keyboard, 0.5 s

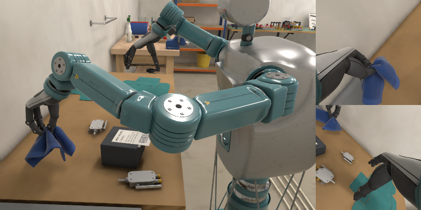R -53 256 967, 0 100 0, -100 0 2, 96, tips 15 -12 123, 21 106 124, 4 106 125. L -299 351 617, -1 100 1, 98 1 -20, 1, tips 20 -41 124, 21 -61 127, 4 -55 124. Base. Camera 1331, 1 40 92, 100 -2 0

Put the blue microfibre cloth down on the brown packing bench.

L> a37 f68 w25 q9 x1 middle 0 1 0
